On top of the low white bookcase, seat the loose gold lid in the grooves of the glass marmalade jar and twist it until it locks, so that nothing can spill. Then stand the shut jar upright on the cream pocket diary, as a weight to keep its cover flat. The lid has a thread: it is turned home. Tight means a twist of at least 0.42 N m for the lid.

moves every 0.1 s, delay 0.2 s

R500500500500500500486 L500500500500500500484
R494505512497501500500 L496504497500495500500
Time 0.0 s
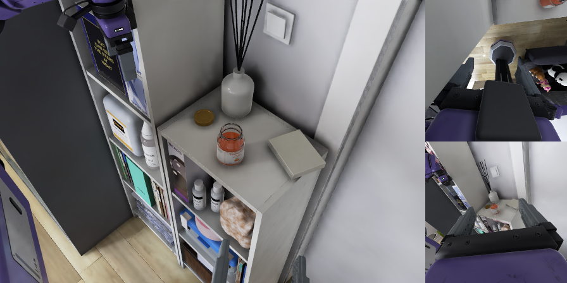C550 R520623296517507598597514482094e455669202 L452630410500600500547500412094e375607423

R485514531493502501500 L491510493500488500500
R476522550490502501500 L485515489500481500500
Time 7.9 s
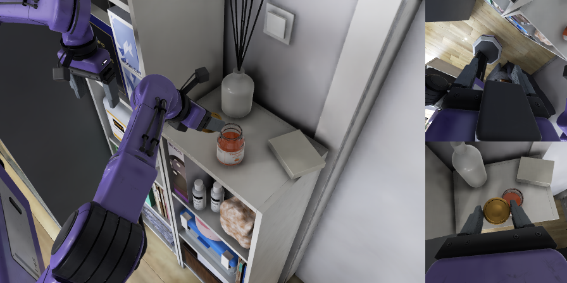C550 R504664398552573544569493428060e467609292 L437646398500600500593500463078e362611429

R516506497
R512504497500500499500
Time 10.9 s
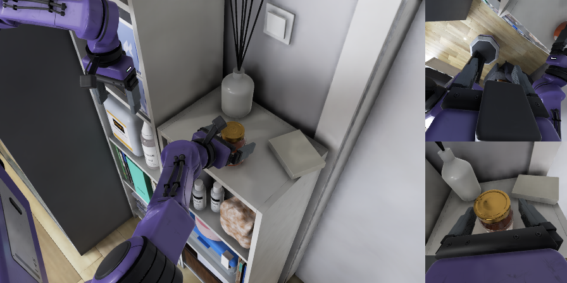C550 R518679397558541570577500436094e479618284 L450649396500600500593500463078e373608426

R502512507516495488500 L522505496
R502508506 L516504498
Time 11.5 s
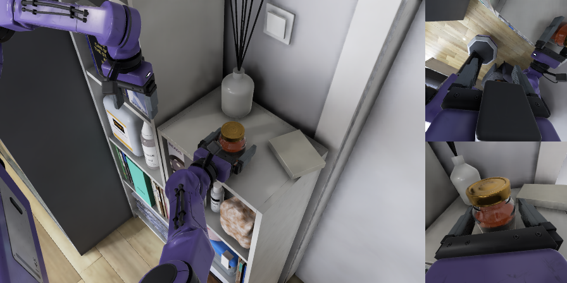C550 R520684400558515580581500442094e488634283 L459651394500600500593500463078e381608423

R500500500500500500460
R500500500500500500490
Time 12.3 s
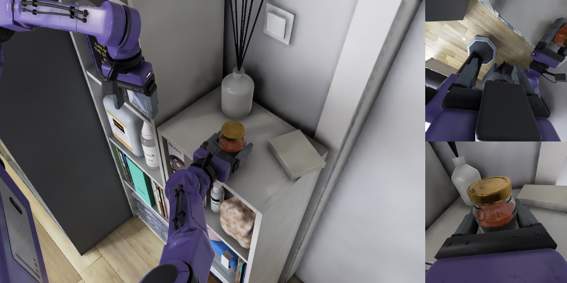C550 R519683400558514580581500442075e489634282 L459651394500600500593500463078e381608423

hold
hold
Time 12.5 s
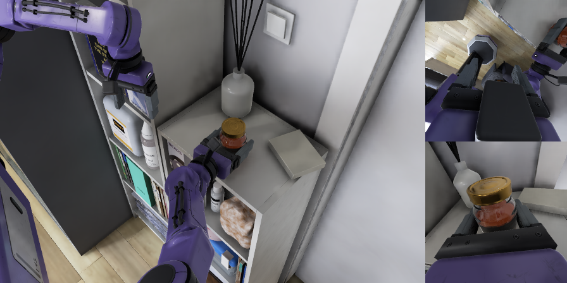C550 R519680400558515580581500442075e488633282 L459651394500600500593500463078e381608423

hold
hold
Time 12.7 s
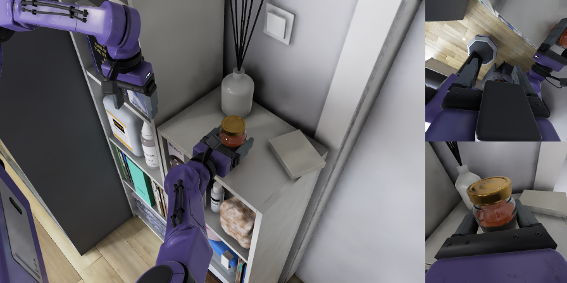C550 R519678400558514580581500442075e488632281 L459651394500600500593500463078e381608423

hold
hold
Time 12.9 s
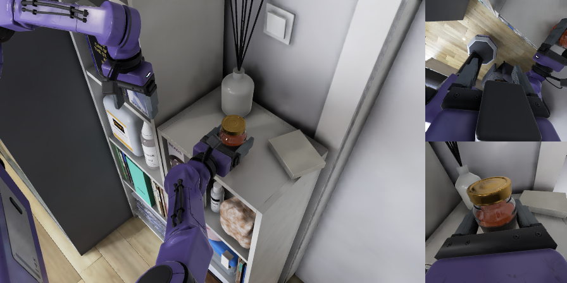C550 R519678400558514580581500442075e488631281 L459651394500600500593500463078e381608423

hold
R499498499 L499499499
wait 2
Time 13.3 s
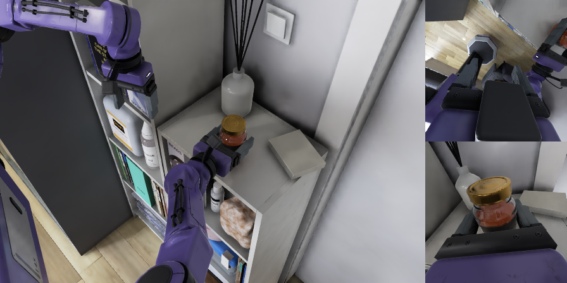C550 R519678400558514580581500442075e488631281 L459651394500600500593500463078e381608423

R488497485500502499500 L518501492
R478496471500503499500e495484485 L538503486
R469495459500505500500e493478479 L555505481
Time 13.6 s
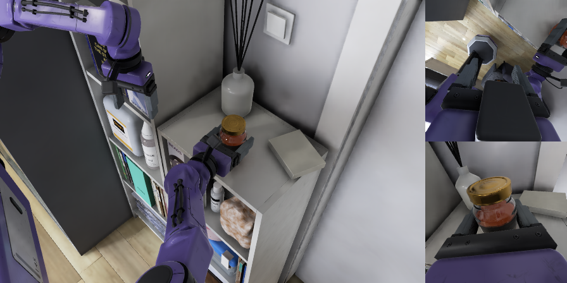C550 R519678400558514580581500442075e488631281 L459651394500600500593500463078e381608423

R468496455501505500500e492478479 L563505478
R473501462501505500500e495485485 L565507477
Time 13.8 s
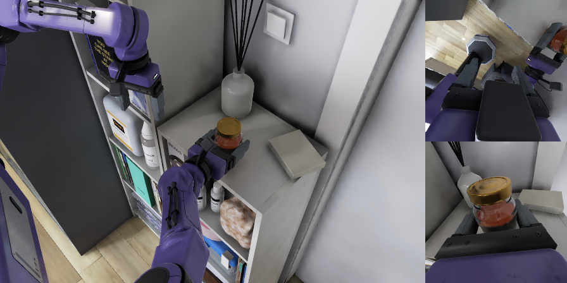C550 R515678396559514579580499440075e487630279 L465651393500600500593500463078e385608421

R479507473500504500500 L565509478
R488507485 L563515480e559522462
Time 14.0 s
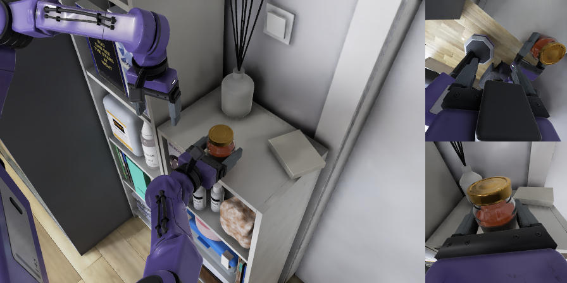C550 R511677389561514578579500438075e486626276 L475652389499600500593501463078e394608417

R494505493 L561521481e556528462
L552523483
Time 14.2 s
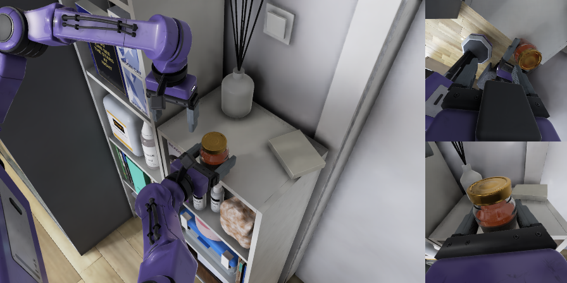C550 R507678385563514576577500436075e485624274 L484653385499600500593501463078e403609411

R499500499 L542521485
L526514490
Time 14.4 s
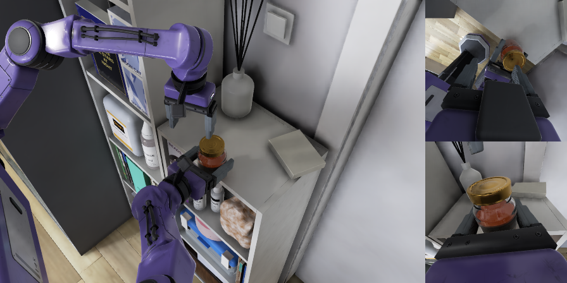C550 R507679384564514576577500436075e485624274 L494656382499600500593501463078e412613404

hold
hold
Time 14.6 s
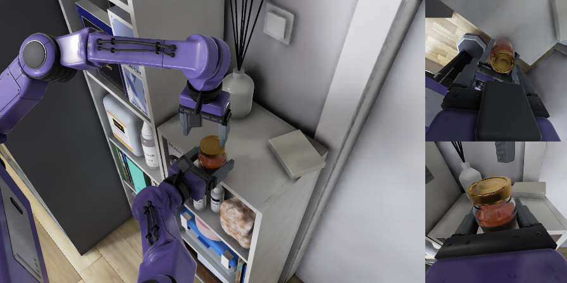C550 R507679384564514576577500436075e485624274 L500659380499600500593501463078e418618399

hold
hold
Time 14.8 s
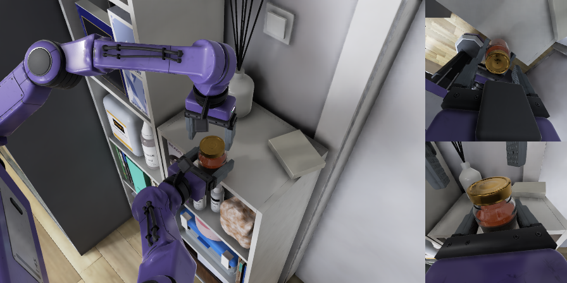C550 R507679384564514576577500436075e485624274 L502660379500600500593500463078e421620397

L500500499
hold
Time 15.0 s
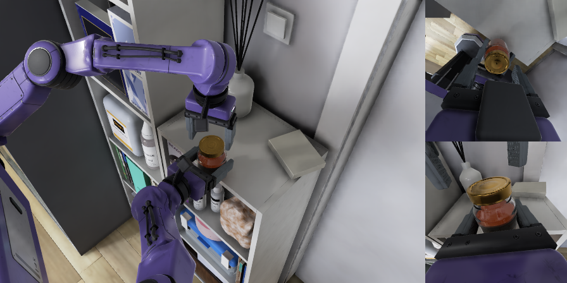C550 R506679384564514576577500436075e485624274 L502661379500600500593500463078e421620396

hold
L500509500
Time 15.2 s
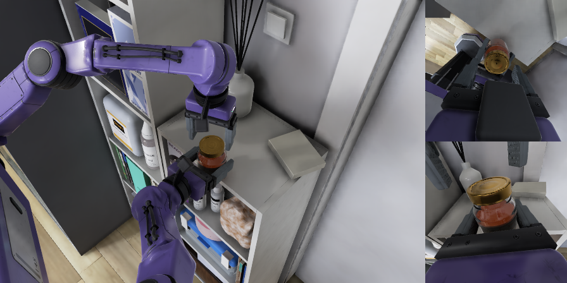C550 R507679384564514576577500436075e485624274 L502661379500600500593500463078e421620396

L500517500
L500522500
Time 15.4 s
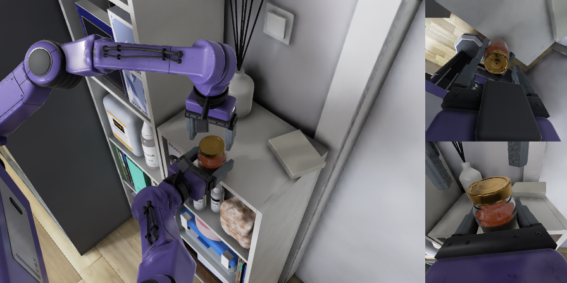C550 R507679384564514576577500436075e485624274 L502661379500600500593500463078e421620396

L500521500
L500514500
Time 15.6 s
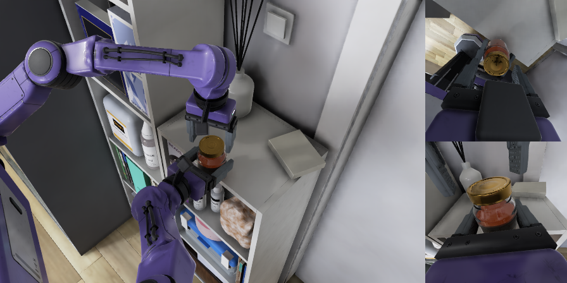C550 R506679384564514576577500436075e485624274 L502664379500600500593500463078e421620397

hold
hold
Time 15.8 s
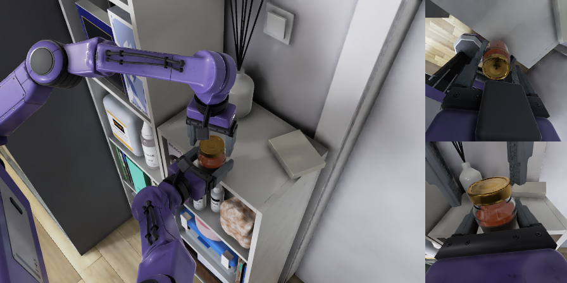C550 R507679384564514576577500436075e485624274 L503667379500600500593500463078e421621398

L499500499500500500477
hold
